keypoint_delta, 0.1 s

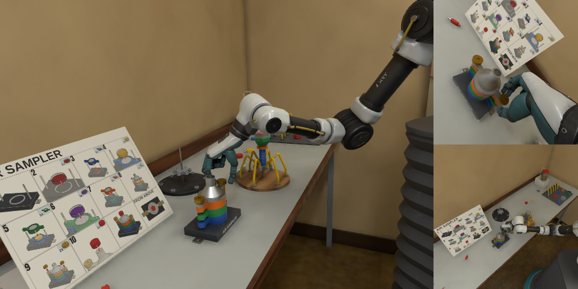R -10 351 851, 0 100 1, -100 0 4, 32, tips 15 23 125, 23 70 126, 6 70 125, -10 40 66, -21 39 60. Base. Camera 461, -2 28 96, 100 7 0

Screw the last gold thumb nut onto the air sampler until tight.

R500499500488499509511499486t500506500i500494500m500495500r500500500l500500499 B500500500
